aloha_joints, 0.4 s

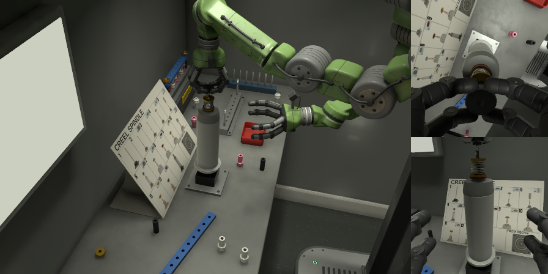R joints -40 -33 10 108 83 34 -8, 465 -40 1030, 98 18 -9, 18 -98 0, 112, tips 18 -64 146, 18 64 147, -18 64 147, -18 -64 146. L joints -22 36 45 32 119 149 159, 609 -11 1135, 0 0 -100, -95 -31 0, 5, tips 19 12 130, 18 -9 129, -18 -8 130, -18 11 131. Torso joints 840. Base. Camera 415 1080 1812, 14 -78 -61, -98 -19 1
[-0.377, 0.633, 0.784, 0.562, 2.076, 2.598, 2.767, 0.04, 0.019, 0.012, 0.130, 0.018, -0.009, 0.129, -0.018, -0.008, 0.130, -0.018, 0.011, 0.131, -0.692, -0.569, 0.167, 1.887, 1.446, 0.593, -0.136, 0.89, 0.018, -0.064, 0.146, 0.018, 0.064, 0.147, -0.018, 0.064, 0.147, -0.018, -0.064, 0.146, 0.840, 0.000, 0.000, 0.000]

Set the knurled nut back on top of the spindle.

[-0.375, 0.631, 0.775, 0.570, 2.082, 2.591, 2.771, 0.00, 0.019, 0.009, 0.127, 0.018, -0.002, 0.126, -0.018, -0.002, 0.126, -0.018, 0.001, 0.126, -0.693, -0.569, 0.167, 1.887, 1.446, 0.593, -0.137, 0.89, 0.018, -0.064, 0.146, 0.018, 0.063, 0.147, -0.018, 0.065, 0.147, -0.018, -0.064, 0.146, 0.840, 0.000, 0.000, 0.000]
